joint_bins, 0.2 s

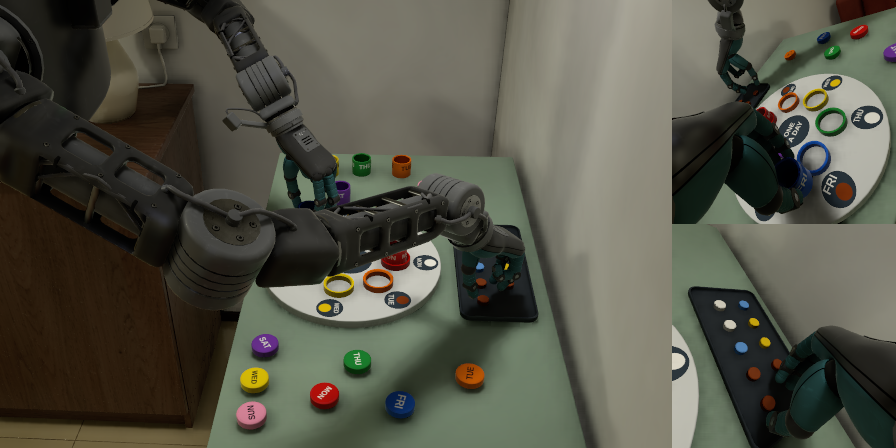R joints 61 18 -80 64 56 -42 15, 656 -24 42, -1 0 -100, 82 58 -1, 34, tips 15 22 124, 23 71 125, 6 71 126, -10 40 66. L joints 29 62 -66 134 26 -55 41, 367 132 75, 0 0 -100, -82 58 0, 32, tips 15 -21 125, 24 -67 126, 6 -68 125, -10 -42 58. Torso joints 475. Base. Camera 493 -952 799, -6 82 -57, 100 7 -1

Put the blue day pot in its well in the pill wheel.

128 128 128 128 128 128 128 91 128 128 128 128 128 128 128 128 128 128 128 128 130 108 126 121 122 116 129 44 128 128 128 128 128 128 128 128 128 128 128 128 128 128 128 128
